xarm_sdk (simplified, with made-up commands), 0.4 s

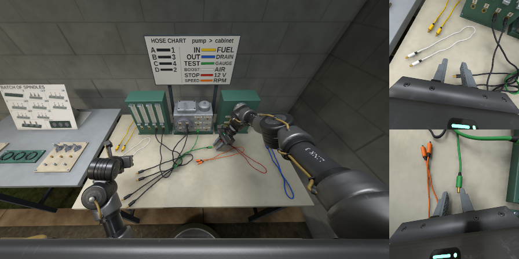R 606 -138 28, -19 52 -83, 94 35 0, 27. L 452 343 139, 62 18 -77, 18 -98 -8, 31. Base. Head 0 48. Camera 129 1 718, 67 0 -74, 0 -100 0
right.set_servo_cartesian([606.2, -137.7, 27.7, 179.8, -34.0, 110.8])
right.set_gripper_position(210)
left.set_servo_cartesian([452.1, 342.8, 139.2, -174.0, -39.4, 6.6])
left.set_gripper_position(242)
base.move(0.0, 0.0, 0.0)
head.move(0.1, 48.0)

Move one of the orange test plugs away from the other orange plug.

right.set_servo_cartesian([573.9, -109.9, 58.8, 180.4, -34.2, 110.9])
left.set_servo_cartesian([452.0, 342.5, 139.3, -174.0, -39.4, 6.6])
